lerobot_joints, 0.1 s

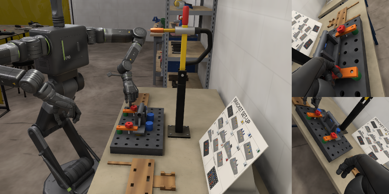R joints 85 90 -94 109 110 -51 -40, 376 -382 172, 0 0 -100, 64 77 0, 42, tips 15 18 124, 24 75 125, 6 75 125, -10 40 66, -22 39 59. L joints 88 45 -122 123 30 -43 71, 375 101 60, -1 0 -100, -79 61 1, 35, tips 15 -11 124, 17 -78 125, 6 -44 74, -10 -40 66, -21 -39 60. Torso joints 375. Base. Camera 1112 -1037 670, -44 81 -39, 88 48 0
{"right_j1.pos": 85.2, "right_j2.pos": 89.6, "right_j3.pos": -94.0, "right_j4.pos": 109.0, "right_j5.pos": 110.1, "right_j6.pos": -51.0, "right_j7.pos": -40.0, "right_grip.pos": 44, "right_thumb_x.pos": 14.8, "right_thumb_y.pos": 17.9, "right_thumb_z.pos": 124.2, "right_index_x.pos": 23.5, "right_index_y.pos": 75.0, "right_index_z.pos": 125.3, "right_middle_x.pos": 6.2, "right_middle_y.pos": 75.4, "right_middle_z.pos": 125.4, "right_ring_x.pos": -9.7, "right_ring_y.pos": 40.1, "right_ring_z.pos": 65.8, "right_little_x.pos": -21.5, "right_little_y.pos": 39.4, "right_little_z.pos": 59.0, "left_j1.pos": 88.5, "left_j2.pos": 44.7, "left_j3.pos": -122.4, "left_j4.pos": 122.8, "left_j5.pos": 30.1, "left_j6.pos": -42.5, "left_j7.pos": 70.6, "left_grip.pos": 36, "left_thumb_x.pos": 15.4, "left_thumb_y.pos": -11.2, "left_thumb_z.pos": 124.4, "left_index_x.pos": 17.3, "left_index_y.pos": -77.8, "left_index_z.pos": 125.5, "left_middle_x.pos": 6.0, "left_middle_y.pos": -43.9, "left_middle_z.pos": 74.4, "left_ring_x.pos": -9.8, "left_ring_y.pos": -40.1, "left_ring_z.pos": 65.9, "left_little_x.pos": -21.0, "left_little_y.pos": -38.9, "left_little_z.pos": 59.7, "t1.pos": 374.9, "forward.pos": 0.0, "left.pos": 0.0, "turn_left.pos": 0.0}

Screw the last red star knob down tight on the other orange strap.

{"right_j1.pos": 85.2, "right_j2.pos": 89.6, "right_j3.pos": -94.0, "right_j4.pos": 108.8, "right_j5.pos": 110.2, "right_j6.pos": -51.0, "right_j7.pos": -40.3, "right_grip.pos": 44, "right_thumb_x.pos": 14.8, "right_thumb_y.pos": 18.0, "right_thumb_z.pos": 124.2, "right_index_x.pos": 23.5, "right_index_y.pos": 75.1, "right_index_z.pos": 125.3, "right_middle_x.pos": 6.2, "right_middle_y.pos": 75.0, "right_middle_z.pos": 125.3, "right_ring_x.pos": -9.7, "right_ring_y.pos": 40.1, "right_ring_z.pos": 65.9, "right_little_x.pos": -21.4, "right_little_y.pos": 39.4, "right_little_z.pos": 59.1, "left_j1.pos": 89.8, "left_j2.pos": 45.7, "left_j3.pos": -123.2, "left_j4.pos": 120.2, "left_j5.pos": 32.4, "left_j6.pos": -39.7, "left_j7.pos": 67.9, "left_grip.pos": 36, "left_thumb_x.pos": 15.4, "left_thumb_y.pos": -11.3, "left_thumb_z.pos": 124.4, "left_index_x.pos": 14.3, "left_index_y.pos": -76.8, "left_index_z.pos": 124.5, "left_middle_x.pos": 6.0, "left_middle_y.pos": -43.9, "left_middle_z.pos": 74.5, "left_ring_x.pos": -9.8, "left_ring_y.pos": -40.3, "left_ring_z.pos": 65.9, "left_little_x.pos": -20.8, "left_little_y.pos": -38.8, "left_little_z.pos": 59.7, "t1.pos": 374.9, "forward.pos": -0.1, "left.pos": 0.2, "turn_left.pos": 0.0}
